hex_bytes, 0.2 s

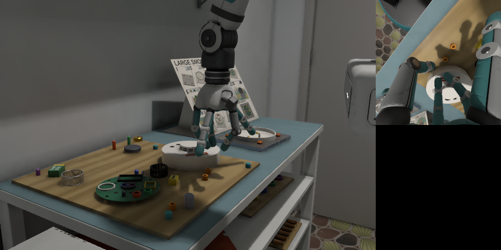R 69 244 816, 0 100 0, -77 0 64, 26, tips 0 -25 146, 113 -37 129, 11 16 146, -12 16 146, -113 -37 129. Base. Camera 326, 0 23 97, 100 0 0

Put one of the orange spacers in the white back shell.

96F7A185480A7F4865D8F80081A80680080080081F8268177F0822817800800800800800800
